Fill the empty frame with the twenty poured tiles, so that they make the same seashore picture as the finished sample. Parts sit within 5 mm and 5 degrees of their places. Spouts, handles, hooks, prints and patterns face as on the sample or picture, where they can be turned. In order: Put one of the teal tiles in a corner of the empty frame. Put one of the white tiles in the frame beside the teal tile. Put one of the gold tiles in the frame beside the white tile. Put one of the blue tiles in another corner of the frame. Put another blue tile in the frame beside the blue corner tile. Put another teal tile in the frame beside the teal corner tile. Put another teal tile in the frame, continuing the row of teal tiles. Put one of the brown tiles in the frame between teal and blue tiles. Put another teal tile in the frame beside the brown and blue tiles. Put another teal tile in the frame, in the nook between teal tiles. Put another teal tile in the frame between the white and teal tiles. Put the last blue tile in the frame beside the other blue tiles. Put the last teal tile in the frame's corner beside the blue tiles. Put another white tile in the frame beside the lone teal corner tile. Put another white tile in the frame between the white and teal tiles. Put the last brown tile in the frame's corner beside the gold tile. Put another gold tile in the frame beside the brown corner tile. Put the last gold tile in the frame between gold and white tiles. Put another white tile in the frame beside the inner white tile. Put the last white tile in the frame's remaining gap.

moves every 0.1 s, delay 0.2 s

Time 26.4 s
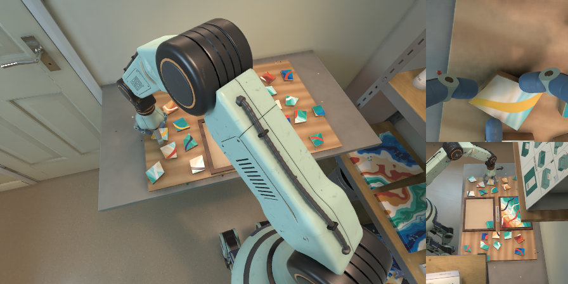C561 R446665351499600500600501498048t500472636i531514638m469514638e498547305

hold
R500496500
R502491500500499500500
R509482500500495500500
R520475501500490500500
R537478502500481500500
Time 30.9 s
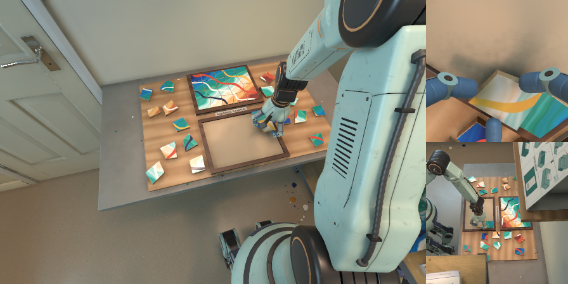C561 R554661356499600501463499593048t500471636i530514638m469514638e551525307

R501505501
hold
R500501500
Ri490498497
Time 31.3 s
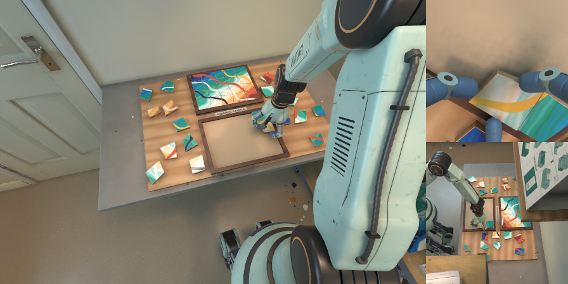C561 R554663356499600501463499593048t500471636i531514638m470513638e551526309

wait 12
R501500499t500501499m509498497
Rt500500499i492499498m507499498
R501500499t500496501i497502500m502502500
Rt500492504i501504502m498505502
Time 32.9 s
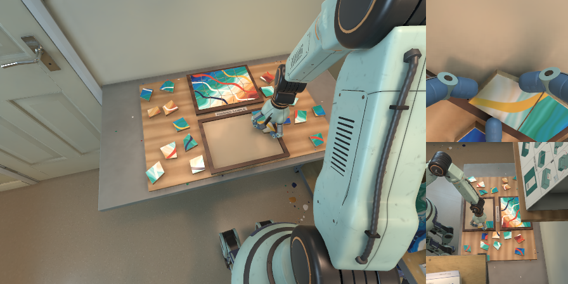C561 R554663356499600501463499593048t500471636i531514638m470513638e551526309

R500498500i502505502m497505502
R500496500i503505502m497505502
R500494500i502503501
R500493500t500499500i501501500m499501500
